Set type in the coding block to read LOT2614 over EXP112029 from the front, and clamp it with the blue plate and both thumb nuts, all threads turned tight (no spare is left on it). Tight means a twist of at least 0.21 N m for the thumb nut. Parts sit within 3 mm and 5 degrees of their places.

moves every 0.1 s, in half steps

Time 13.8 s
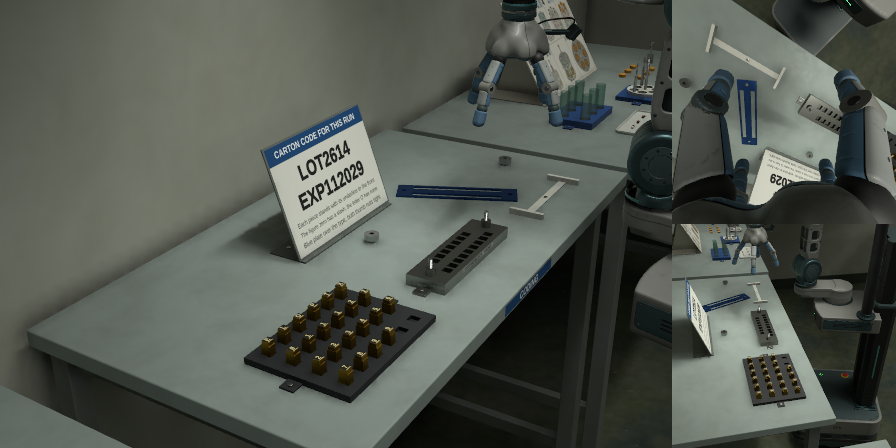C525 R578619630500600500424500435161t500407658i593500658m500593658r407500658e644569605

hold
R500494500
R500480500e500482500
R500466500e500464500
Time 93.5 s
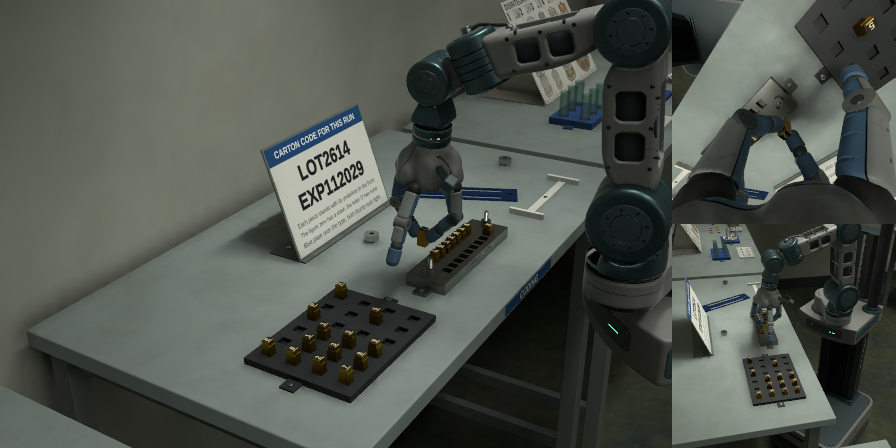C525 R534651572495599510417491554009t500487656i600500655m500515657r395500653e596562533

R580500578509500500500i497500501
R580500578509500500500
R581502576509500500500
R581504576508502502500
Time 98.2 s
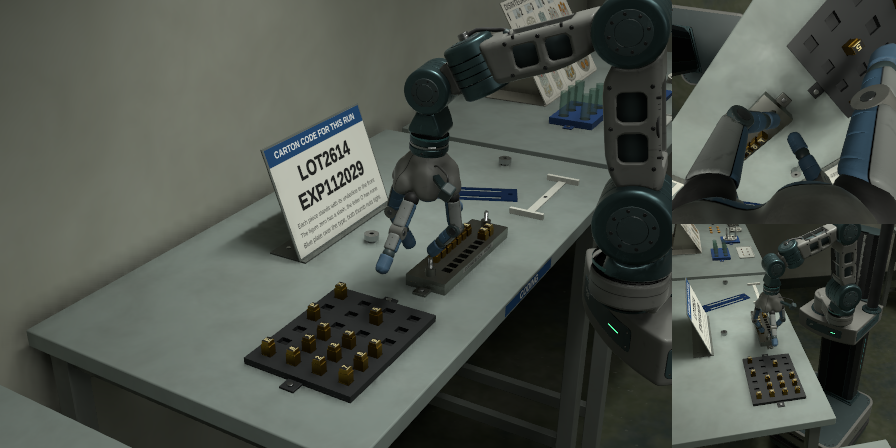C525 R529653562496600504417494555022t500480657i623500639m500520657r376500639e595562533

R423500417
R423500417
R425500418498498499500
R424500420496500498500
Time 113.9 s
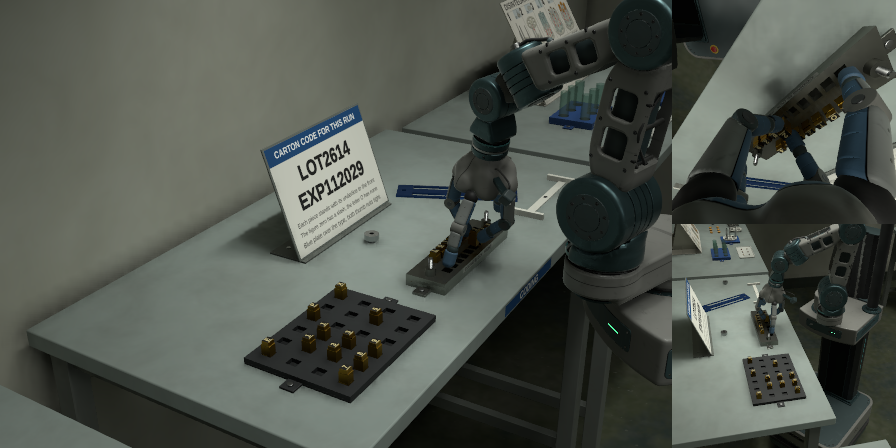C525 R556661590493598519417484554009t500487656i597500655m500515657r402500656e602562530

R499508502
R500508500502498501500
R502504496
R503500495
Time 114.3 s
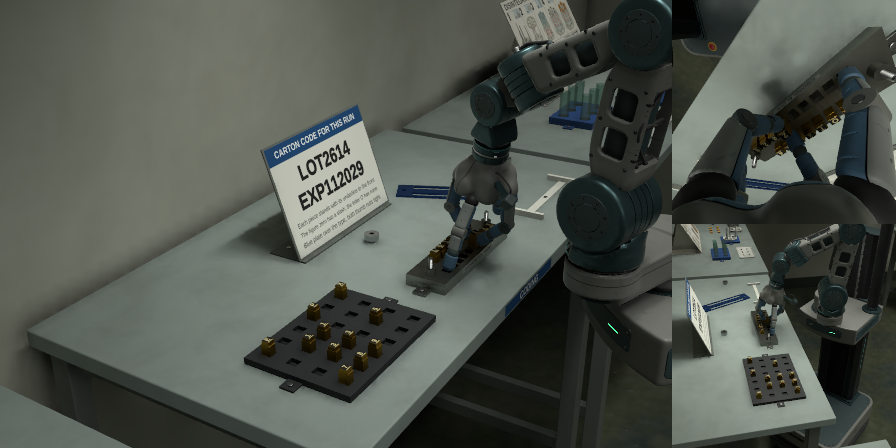C525 R557663590492598520417483553009t500487656i597500655m500515657r402500656e602562530

R502500496496500498500
R499502502487500498500
R499504506481500497500t500524484m500459465
R500508509480500499500
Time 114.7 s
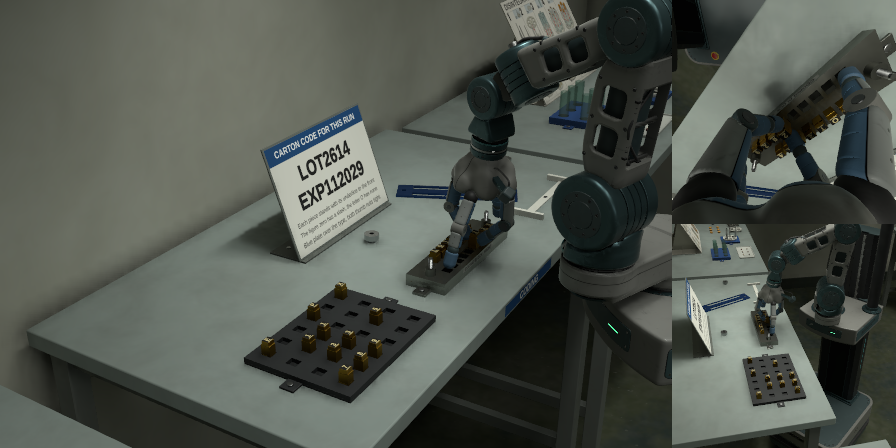C525 R557663590494599511417488554009t500487656i597500655m500514657r402500656e599562532

R501510507483500503500
R500506504
hold
hold
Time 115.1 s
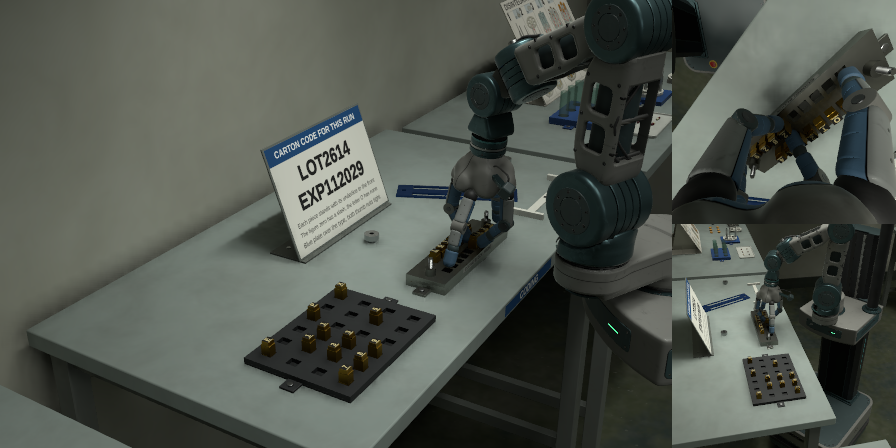C525 R557664591492600506417490555009t500486656i597500655m500514657r402500656e596561536

hold
R500502500t500519489m500467476
R500502500t500507497m500488494
R500502500t500499500m500501500
Rt500497500m500503500
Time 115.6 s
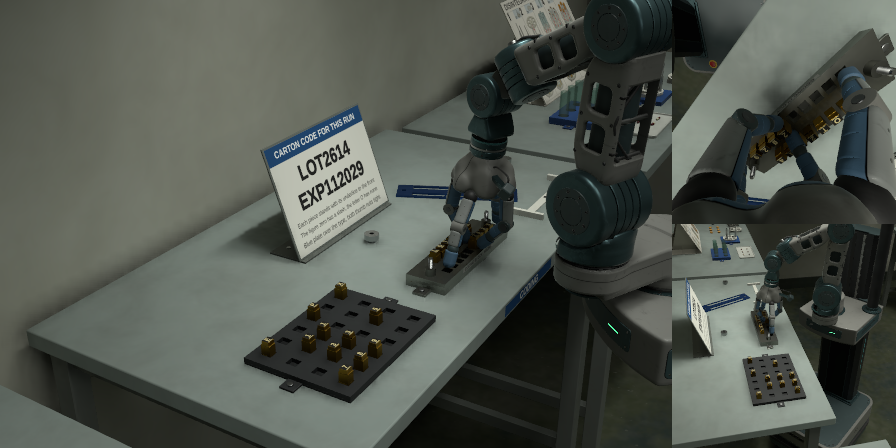C525 R557664591492600506417490555012t500485657i597500655m500516657r402500656e596561536

R500492500t500497499m500503499
R498478499
R496456496i502500499m500502500r498500499
R487444487t500499501i512500493r487500492
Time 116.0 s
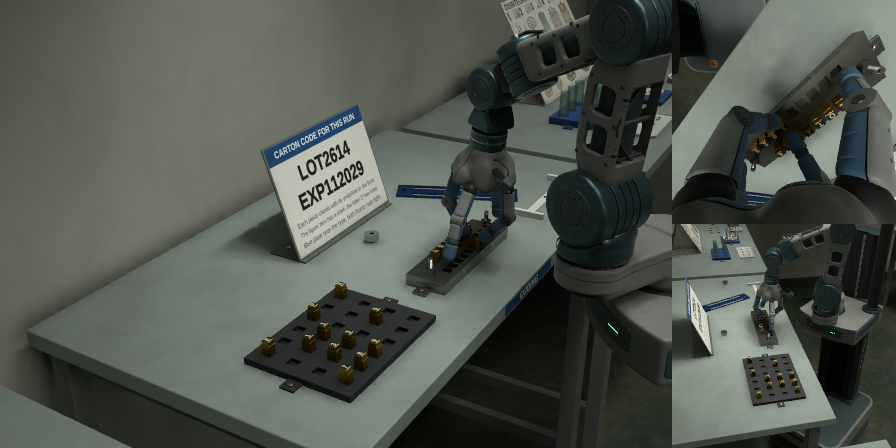C525 R556660590492600506417490555017t500482656i597500655m500518657r402500656e597562533

R462456463498500499500t500498502i515500492m500502501r482500488
R438478440i519500488r481500487
R426492428497500496500t500498501r485500489
R425498422t500499500i511500492r490500493
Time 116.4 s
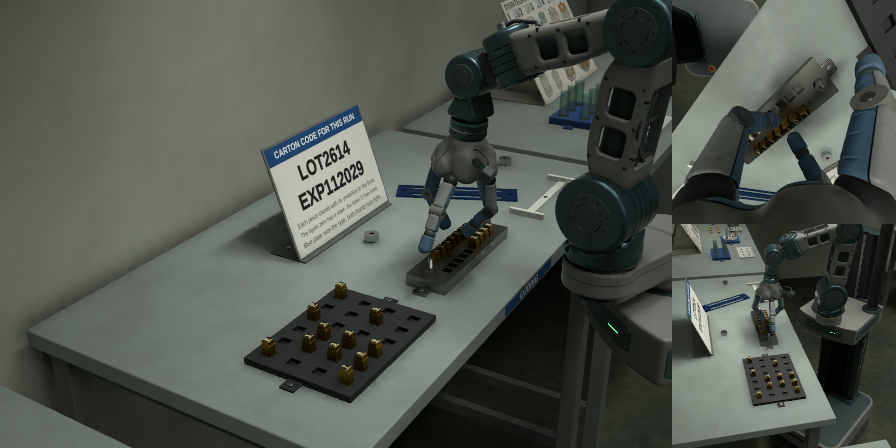C525 R545653579494600505417492555021t500480658i615500645m500520657r382500643e600562533

R424500424496500498500i507500494
R424500424i506500495r497500497e466500505
R424500424496500498500
R425502422
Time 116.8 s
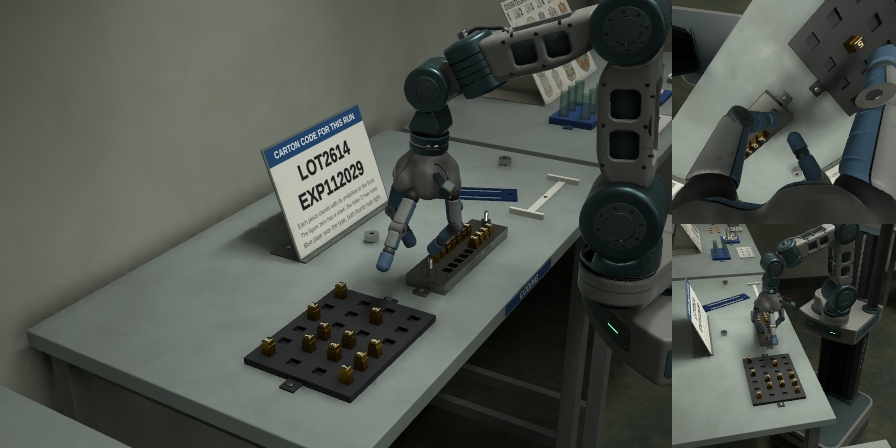C525 R529653563496600503417495555021t500480657i623500639m500520657r376500639e593561534

R423502426498500499500
R423500426496498498500
R424500424
R423500426498500499500
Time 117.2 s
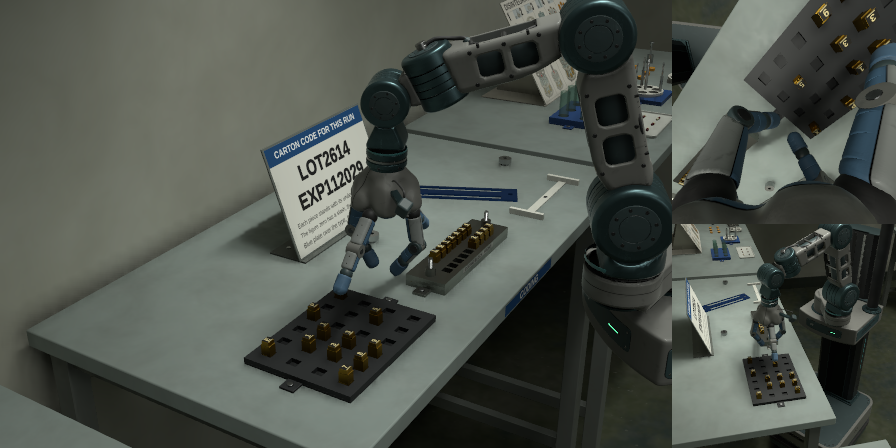C525 R513653546498600502416497555021t500480657i624500638m500520657r376500638e581564534

R423500426498500499500
R423502426496500498500
R427512430
R435524437496500500500
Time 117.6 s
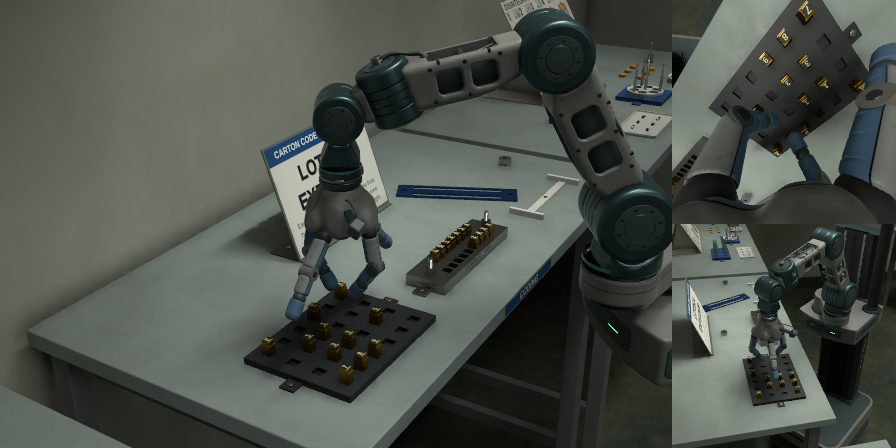C525 R497654531500600501417500555021t500480657i624500638m500520657r376500638e567570531

R458544459
R479558483
R494550499499500502500
R499532502
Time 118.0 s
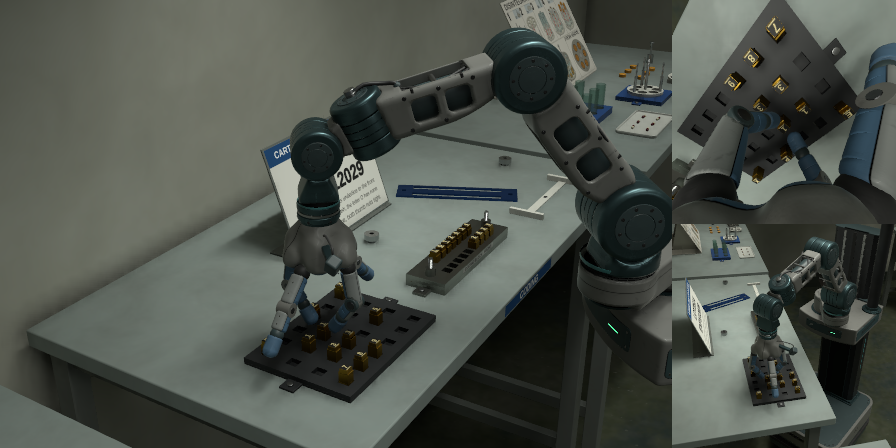C525 R492664525501600500417500555021t500480657i624500638m500520657r376500638e559575529

R501514503
hold
R499500502
hold
R500500500
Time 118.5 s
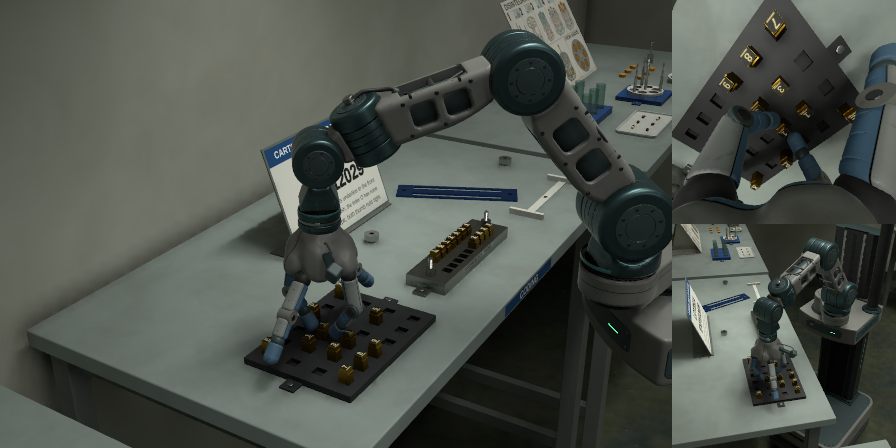C525 R492666525500600500417500555021t500480657i624500638m500520657r376500638e559575529

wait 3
Rt500505500m500495500
R500502500
Rt500505500m500495500
Rt500505500m500495500
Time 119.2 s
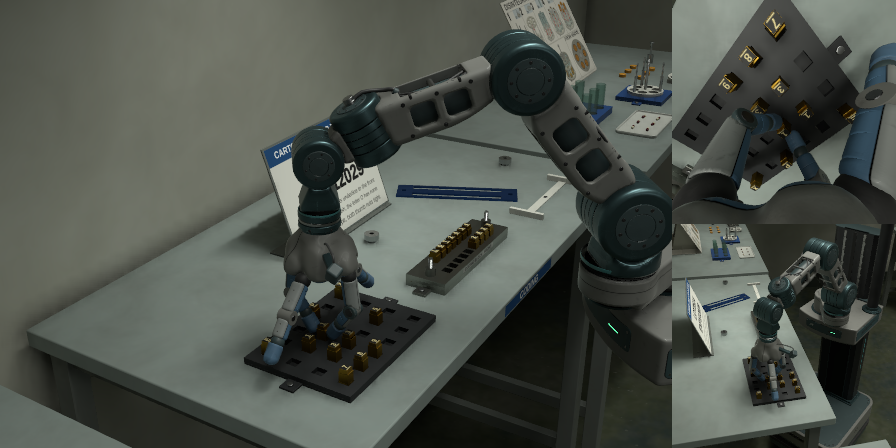C525 R492666525500600500417500555014t500484658i624500638m500517658r376500638e559575529

R500498500t500506497i499500501m500491495
R500496500t500516490i495500505m500474484r503500503
R500484500t500525481i493500506m500461469r506500505
R500470500t500527480m500459466r507500506
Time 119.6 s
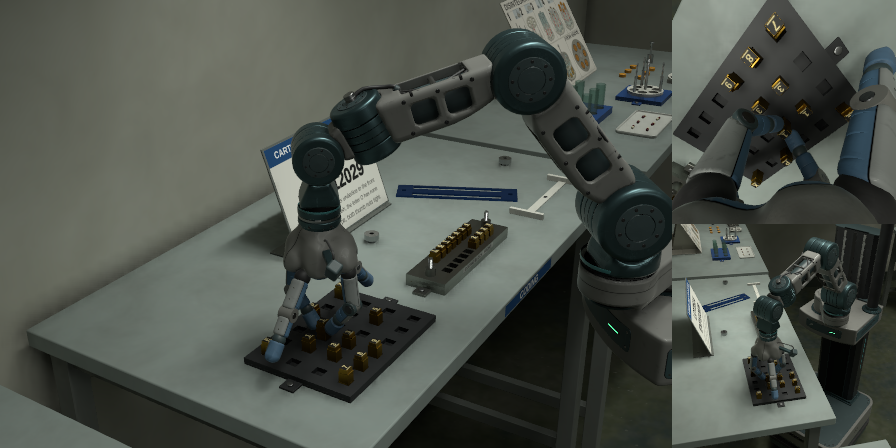C525 R492664525500600500417500555009t500487656i619500642m500515657r380500642e559575529

R502450501t500526482i493500505r507500506
R507436508i493500505r507500505
R530440530502500501500i493500505r507500505
R556458554506500501500t500525483i493500505r507500505e563470504
